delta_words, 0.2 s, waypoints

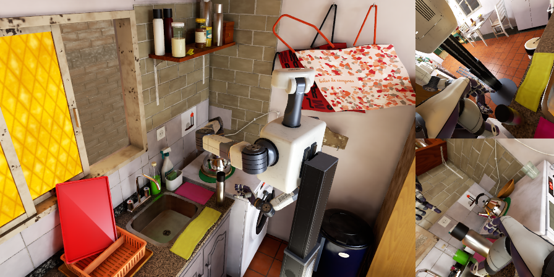R 188 1081 1390, -98 -3 20, 20 -1 98, 82, tips 15 -1 124, 21 95 126, 4 95 125, -13 96 122, -27 93 108. L 94 898 1447, -1 100 0, -49 0 87, 82, tips 15 2 124, 21 -95 126, 4 -96 126, -12 -96 122, -28 -97 106. Base. Camera 1211, 1 46 89, 100 -1 0

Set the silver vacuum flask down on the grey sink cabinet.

done
